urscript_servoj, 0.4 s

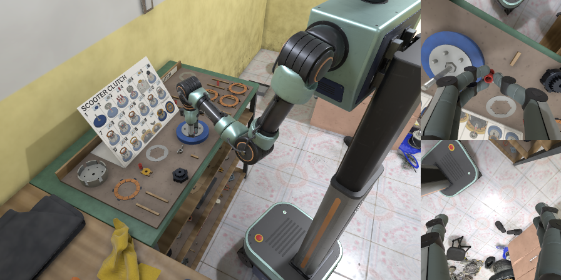R joints -21 19 136 19 -113 45, 286 -277 158, 0 0 -100, 87 -50 0, 126, tips 0 -75 146, 12 74 147, -12 74 147. L joints 7 10 99 12 -104 -44, 463 280 106, 4 -4 -100, -69 72 -6, 3, tips 0 11 144, 12 -10 146, -12 -9 146. Torso joints 891. Base. Camera -224 815 940, 52 -48 -71, -69 -73 -1
servoj([-0.3660, 0.3388, 2.3748, 0.3384, -1.9653, 0.7806]) # right
rq_move(0) # right
set_thumb([0.000, -0.075, 0.146]) # right
set_index([0.012, 0.074, 0.147]) # right
set_middle([-0.012, 0.074, 0.147]) # right
servoj([0.1306, 0.1719, 1.7263, 0.2181, -1.8104, -0.7743]) # left
rq_move(249) # left
set_thumb([0.000, 0.011, 0.144]) # left
set_index([0.012, -0.010, 0.146]) # left
set_middle([-0.012, -0.009, 0.146]) # left
set_torso([0.891])
set_base([0.000, 0.000, 0.0000])

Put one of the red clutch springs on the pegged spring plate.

servoj([-0.3662, 0.3376, 2.3751, 0.3376, -1.9656, 0.7800]) # right
servoj([0.2377, -0.0491, 1.5766, -0.0132, -1.7699, -0.6977]) # left
rq_move(255) # left
set_thumb([0.000, 0.007, 0.142]) # left
set_index([0.012, -0.006, 0.145]) # left
set_middle([-0.012, -0.006, 0.145]) # left
set_base([0.000, 0.000, -0.0001])
